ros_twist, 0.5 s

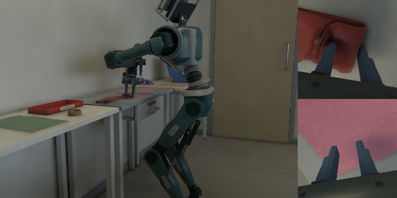R 463 -302 915, 0 1 -100, 100 0 0, 30. L 374 31 797, 8 7 -99, -69 -71 -11, 36. Base. Camera -451 1660 1048, 38 -91 -15, -92 -39 0

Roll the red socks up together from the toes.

right_twist: {linear: {x: 0.000, y: 0.000, z: 0.000}, angular: {x: 0.00, y: 0.00, z: 0.00}}
right_gripper: {position: 0.030}
left_twist: {linear: {x: 0.014, y: 0.013, z: 0.000}, angular: {x: 0.00, y: 0.00, z: 0.00}}
left_gripper: {position: 0.005}
cmd_vel: {linear: {x: 0.000, y: 0.000}, angular: {z: 0.000}}
